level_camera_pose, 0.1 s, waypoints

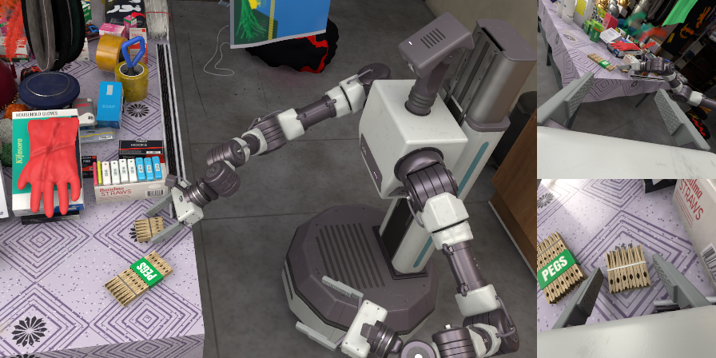R -152 1100 872, -73 64 -23, -29 0 96, 83. L 230 962 591, -85 7 52, 48 -28 83, 104. Camera 1698, 10 71 70, 99 -13 0
R462775468427564477471500596083 L558741398415507552548472583104

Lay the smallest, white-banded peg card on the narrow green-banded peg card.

L558741398415507553549472583104
